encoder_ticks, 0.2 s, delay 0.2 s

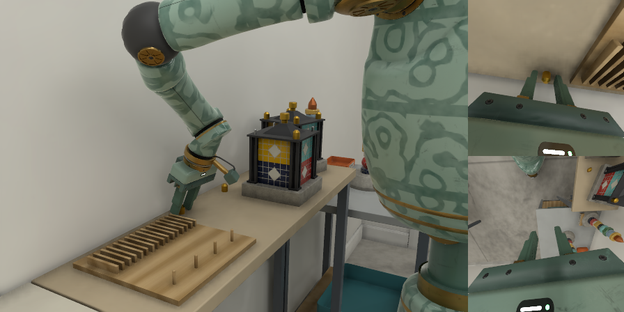R joints 105 74 -83 119 -125 131 -129, 361 -347 372, 1 0 -100, 78 62 1, 34. L joints 76 45 -118 93 -154 61 -97, 481 307 17, 36 16 -92, -40 92 0, 34. Torso joints 452. Base. Camera -383 701 379, 82 -51 -25, -53 -85 0
3247,2885,1100,3406,620,3537,582,34,2918,2562,702,3111,301,2741,944,34,452,0,0,2048

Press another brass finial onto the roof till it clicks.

3247,2885,1100,3405,620,3537,582,34,2918,2562,703,3112,299,2740,945,0,452,0,0,2048
